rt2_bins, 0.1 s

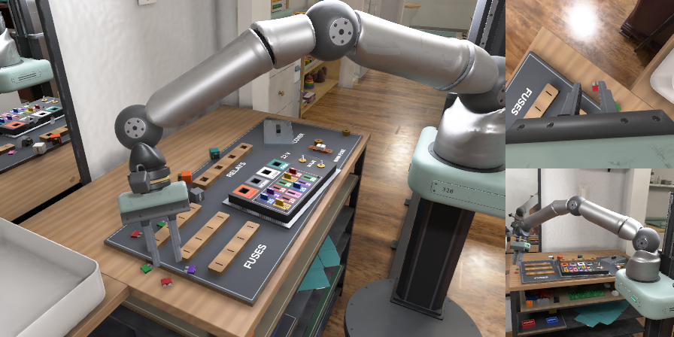R 573 -435 63, 25 33 -91, 67 -74 -9, 26. Base. Camera 948 -71 521, -77 -41 -49, -47 88 0

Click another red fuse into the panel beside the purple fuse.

0 129 127 123 129 120 132 195 128 128 128
